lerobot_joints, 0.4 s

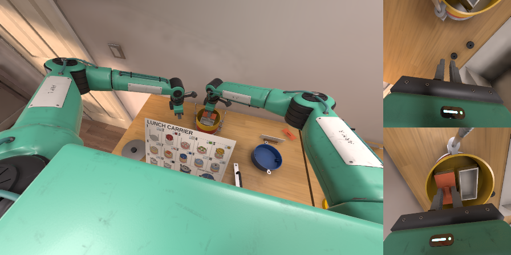R joints 78 6 -103 65 -96 72 -21, 648 32 104, 0 0 -100, -99 13 0, 21. L joints 82 41 -107 100 80 -70 -6, 565 205 132, -1 0 -100, -93 -37 0, 13. Torso joints 842. Base. Camera 125 19 739, 52 13 -84, 25 -97 0
{"right_j1.pos": 77.7, "right_j2.pos": 5.6, "right_j3.pos": -103.2, "right_j4.pos": 65.3, "right_j5.pos": -95.8, "right_j6.pos": 71.6, "right_j7.pos": -20.6, "right_grip.pos": 19, "left_j1.pos": 82.2, "left_j2.pos": 41.3, "left_j3.pos": -106.6, "left_j4.pos": 100.4, "left_j5.pos": 79.7, "left_j6.pos": -70.1, "left_j7.pos": -6.3, "left_grip.pos": 12, "t1.pos": 842.1, "forward.pos": 0.0, "left.pos": 0.0, "turn_left.pos": 0.0}

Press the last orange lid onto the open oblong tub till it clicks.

{"right_j1.pos": 78.1, "right_j2.pos": 5.7, "right_j3.pos": -103.0, "right_j4.pos": 65.8, "right_j5.pos": -95.6, "right_j6.pos": 72.1, "right_j7.pos": -20.4, "right_grip.pos": 21, "left_j1.pos": 82.2, "left_j2.pos": 41.3, "left_j3.pos": -106.6, "left_j4.pos": 100.4, "left_j5.pos": 79.7, "left_j6.pos": -70.0, "left_j7.pos": -6.3, "left_grip.pos": 12, "t1.pos": 842.3, "forward.pos": -0.1, "left.pos": 0.1, "turn_left.pos": 0.0}
